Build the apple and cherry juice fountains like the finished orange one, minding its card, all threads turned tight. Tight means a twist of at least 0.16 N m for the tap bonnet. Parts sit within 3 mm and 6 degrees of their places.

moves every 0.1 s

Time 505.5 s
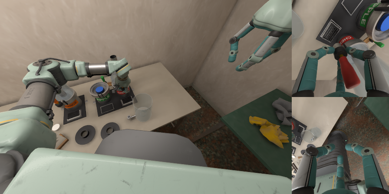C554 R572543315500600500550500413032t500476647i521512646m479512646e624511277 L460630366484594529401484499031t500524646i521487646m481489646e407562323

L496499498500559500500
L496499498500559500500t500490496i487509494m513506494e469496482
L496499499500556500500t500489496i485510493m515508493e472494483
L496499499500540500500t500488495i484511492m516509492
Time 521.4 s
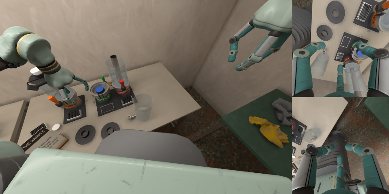C554 R573542315500600500550500413032t500476647i521512646m479512646e625511277 L412595323500600500405500530088t500552647i545474646m455474647e362544274

L445527466500507500500
L443527469500507500500
L442526471500506501500
L441526474500506501500
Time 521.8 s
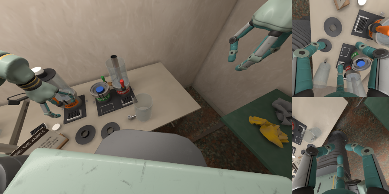C554 R573542316500600500550500413032t500476647i521512646m479512646e625511277 L392605313500600500408500538088t500552647i545474646m455474647e357550252

L440526477500506501500e499510455
L439527480500507501500e500509462
L438527482500507501500e501507469
L437526485500506501500e501503476
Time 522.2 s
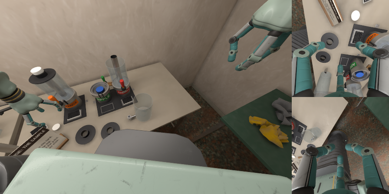C554 R573542316500600500550500413032t500476647i521512646m479512646e625511278 L371615306500600500411500545088t500552647i545474646m455474647e356553237

L436526487500506500500e501501485
L436526489500506500500e501502494
L437526491500506501500e500502502
L437527492501505501500e500503507
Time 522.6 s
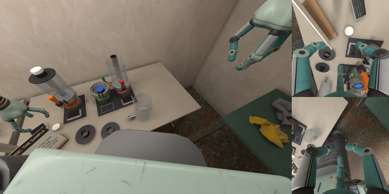C554 R573542316500600500550500413032t500476647i521512646m479512646e625511278 L349624302501600499414501551088t500552647i545474646m455474647e357553233

L438529492501505501500
L439532492501504501500
L442534492500504501500
L447536493500504501500
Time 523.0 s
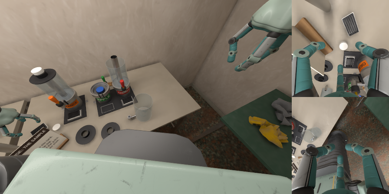C554 R573543316500600500550500413032t500476647i521512646m479512646e625511278 L328636300501600500417501556088t500552647i545474646m455474647e357554240

L453537493
L462537495501503501500
L472535496e508506551
L484525498501501502500e507509538
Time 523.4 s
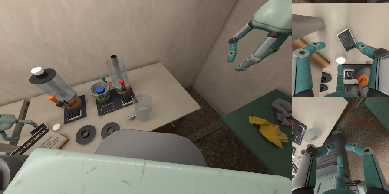C554 R573543316500600500550500413032t500476647i521512646m479512646e625511277 L314650298501600499419501559088t500552647i545474646m455474647e358554256

L493514498e504509520
L499504499e502505507
hold
hold
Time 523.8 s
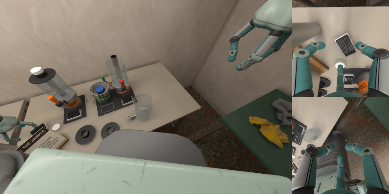C554 R573542315500600500550500413032t500476647i521512646m479512646e625511277 L312653298500600500419500559088t500552647i545474646m455474647e359556260

hold
hold
hold
hold
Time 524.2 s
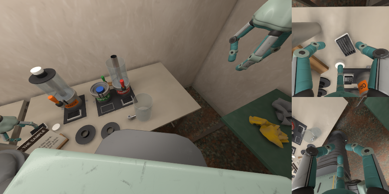C554 R573542316500600500550500413032t500476647i521512646m479512646e625511277 L312653298500600500419500559088t500552647i545474646m455474647e359556260

L502498499
L503497498
hold
hold
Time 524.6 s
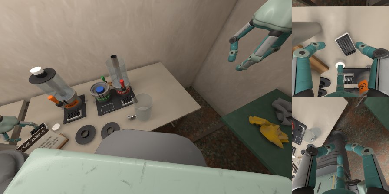C554 R573542316500600500550500413032t500476647i521512646m479512646e625511277 L313653298500600500419500559088t500552647i545474646m455474647e358556260

L502498499
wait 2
Lt500506500i498502500m502501500
Lt500511500i491506501m510506501
Lt500511500i495503503m505503503
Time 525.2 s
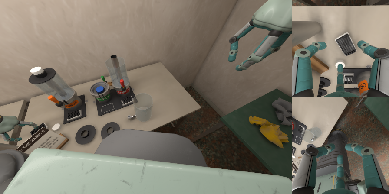C554 R573542316500600500550500413032t500476647i521512646m479512646e625511277 L313653298500600500419500559086t500560647i540477647m460477647e358555260

Lt500508500i495503503m505503503
Lt500507500i494503502m505503502
Lt500506500i493503502m507504502
Lt500506500i493504501m507504501
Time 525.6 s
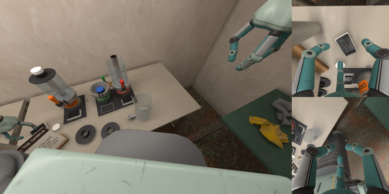C554 R573542316500600500550500413032t500476647i521512646m479512646e625511277 L313653298500600500419500559083t500569647i534480650m466480650e358555260

Lt500506500i492505501m508505501
Lt500506500i491505500m509505500
Lt500505500i491505499m510506499
Li490506498m510506498
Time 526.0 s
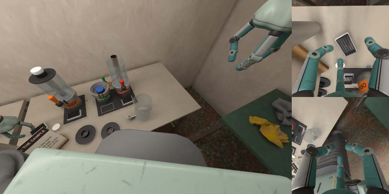C554 R573542316500600500550500413032t500476647i521512646m479512646e625511277 L313653298500600500419500559072t500576647i524486650m476486650e358555260

Li490506498m510506498
Li491505498m510506498
Li491505498m509505498
L507502500t500501499i495503499m505503498
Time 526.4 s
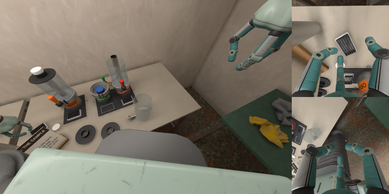C554 R573542316500600500550500413032t500476647i521512646m479512646e625511277 L313653298500600500419500559055t500577647i513492648m488493648e358555260

L518511502i495503499m505503499
L523523504t500501500i496502499m503502499
L520537503500501500500e506518518
L512542501e509526525
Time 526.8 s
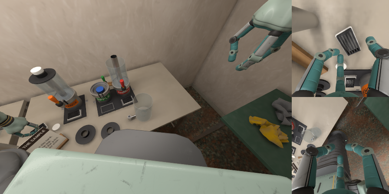C554 R573542316500600500550500413032t500476647i521512646m479512646e625511277 L319661300500600500420500560050t500578646i509495647m491495647e359557261

L506540499e510531524
L503531498
L501515498
hold
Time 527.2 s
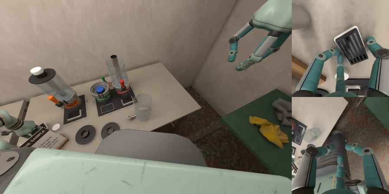C554 R573543315500600500550500413032t500476647i521512646m479512646e625511277 L320672299500600500420500560050t500578647i509495647m491495647e362565267

hold
hold
hold
L501499500
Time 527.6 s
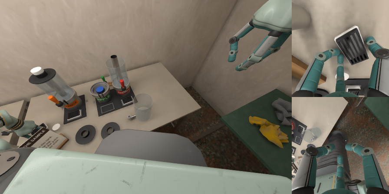C554 R573543316500600500550500413032t500476647i521512646m479512646e625511277 L319672299500600500420500560050t500578647i509495647m491495647e362566268

hold
hold
Li500501500
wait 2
Lt500491502
Lm500499500
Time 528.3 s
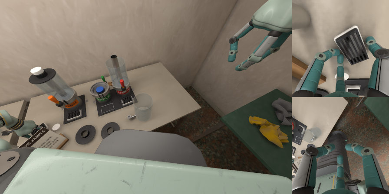C554 R573543316500600500550500413032t500476647i521512646m479512646e625511277 L319672299500600500420500560048t500576647i508495647m492495647e362566268

Lt500492501i501500500
Lt500493500
Lt500493500
Lt500491501m499500501
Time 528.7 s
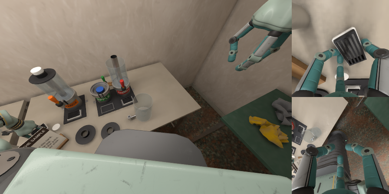C554 R573543316500600500550500413032t500476647i521512646m479512646e625511277 L319672299500600500420500560041t500565648i509495646m492495646e362566268

Lt500489501m499501501
Lt500488501i501500501m498501501
Lm498502501
Lt500489500i500503500
Lt500490500i500505500
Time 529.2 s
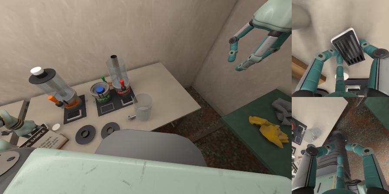C554 R573543316500600500550500413032t500476647i521512646m479512646e625511277 L319672299500600500420500560040t500561648i509493647m492493647e362566267

hold
hold
L502489499t500495499i500504500
L502477499
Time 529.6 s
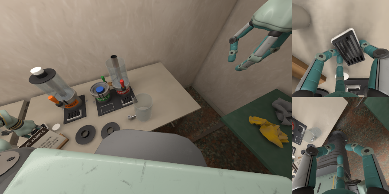C554 R573543316500600500550500413032t500476647i521512646m479512646e625511277 L320671299500600500420500560040t500561648i509493648m491493648e361565267

L502459499500501500500t500493499i500504499
L503446498500502500500t500489500
L506436498500503500500t500487500
L510430497500504500500t500487500
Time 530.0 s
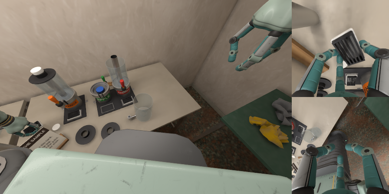C554 R573543315500600500550500413032t500476647i521512646m479512646e626511277 L321656299500600500421500561040t500560647i508492648m491492648e358555256

L513428496500504500500
L517428495500505500500
L523431494500505500500
L532436493500506500500e501487464
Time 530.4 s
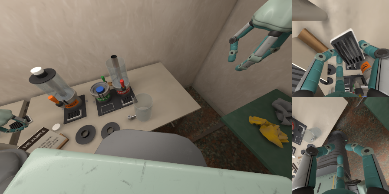C554 R573543316500600500550500413032t500476647i521512646m479512646e625511277 L326632298500600500424500565040t500559647i508491648m491492648e356547240

L543444491500506500500
L552454489500506500500
L561468487499506500500
L567481487499506500500
